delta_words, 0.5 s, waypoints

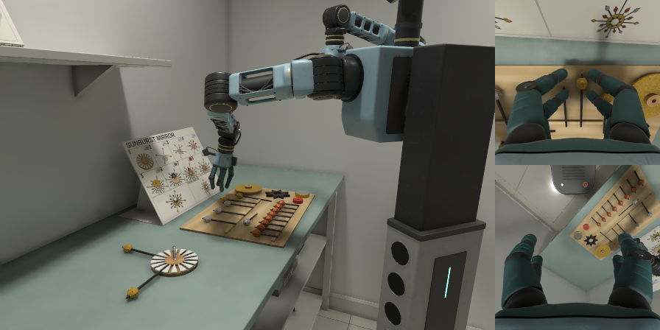R 284 21 1196, 0 100 0, -93 0 -36, 112, tips 19 -66 131, 19 66 131, -19 66 131, -19 -66 131. L -99 389 1257, -16 99 5, 37 1 93, 27, tips 19 21 131, 19 -22 131, -19 -22 131, -19 22 131. Base. Camera 464, 0 24 97, 100 -1 0

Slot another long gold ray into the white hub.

R near 1 tipaway 0i500500500m500500500r500500500 L right 2 down 42 away 8 tipaway 0 open 1t500500500i500500500m500500500r500500500 B500500500
